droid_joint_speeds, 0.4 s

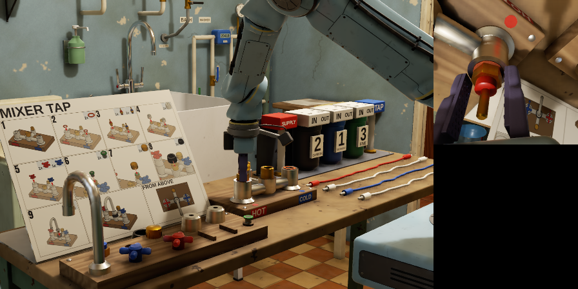R joints -45 50 -50 110 -112 -55 114, 535 94 66, 0 0 -100, -72 70 0, 35. Torso joints 536. Base. Camera -325 1041 399, 69 -69 -20, -71 -71 0

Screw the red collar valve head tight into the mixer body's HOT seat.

[0.32, -0.21, 0.44, 0.05, -0.50, 0.34, -1.76, 0.51, 0.000, 0.000, 0.000, 0.000]
